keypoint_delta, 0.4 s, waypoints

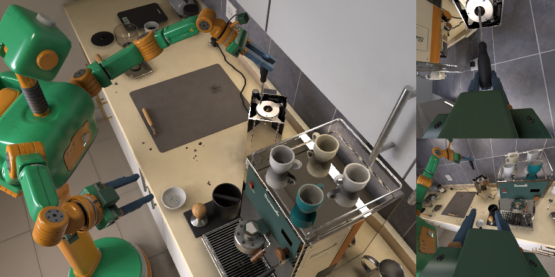R -146 777 485, 55 51 66, 60 30 -74, 44. L 187 828 954, 84 50 -23, 25 2 97, 23. Camera 1262, 0 78 63, 100 0 0

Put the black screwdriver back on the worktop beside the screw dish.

R500500499500500501500500501 L499501501495500479507500523
